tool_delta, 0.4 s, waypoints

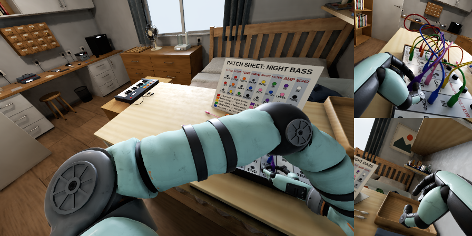R 503 234 28, 0 73 68, 60 -55 59, 13, tips 14 22 91, 14 57 91, 5 37 62. L 256 447 230, 12 47 87, 99 0 -14, 1, tips 16 -29 90, 16 -47 91, 5 -38 53. Base. Head 50 34. Camera 1331, -9 64 76, 99 14 0

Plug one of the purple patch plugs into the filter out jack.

R500500500500500500501t500500499i500500500m500500500 L500500501500500500499t501493497i502508496m500499499 B500500500 E500500
